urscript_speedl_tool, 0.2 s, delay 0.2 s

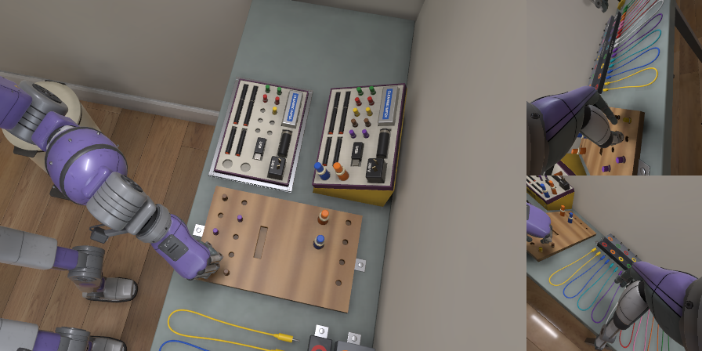R -215 785 -58, -10 99 0, 99 10 -7, 96, tips 15 -12 123, 21 106 124, 4 106 125, -13 107 122. L -118 880 195, 35 91 24, -58 1 81, 8, tips 15 -31 125, 15 -63 125, 6 -43 74, -10 -40 66. Base. Camera 914, -1 93 37, 100 2 0

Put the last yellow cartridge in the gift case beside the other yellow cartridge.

speedl(in_tool([0.000, 0.000, 0.000, 0.00, 0.00, 0.00]), a=5) # right
rq_move(0) # right
set_thumb([0.000, 0.000, 0.000]) # right
set_index([0.000, 0.000, 0.000]) # right
set_middle([0.000, 0.000, 0.000]) # right
set_ring([0.000, 0.000, 0.000]) # right
speedl(in_tool([0.018, 0.002, 0.027, 0.00, 0.00, 0.00]), a=5) # left
rq_move(235) # left
set_thumb([0.000, 0.000, 0.000]) # left
set_index([0.000, 0.000, 0.000]) # left
set_middle([0.000, 0.000, 0.000]) # left
set_ring([0.000, 0.000, 0.000]) # left
set_base([0.000, 0.000, 0.00])
